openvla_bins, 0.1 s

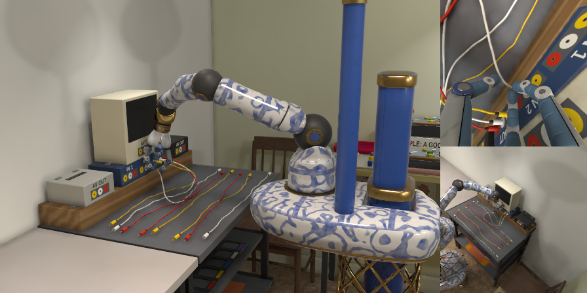R -250 75 1753, -24 91 35, -89 -35 29, 17, tips 0 -34 147, 7 2 145, -8 2 145. Base. Camera 608, -2 -97 -25

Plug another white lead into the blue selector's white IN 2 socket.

128 128 128 128 128 128 4 128 128 128 128 128 128 128 128 128 128 128 128
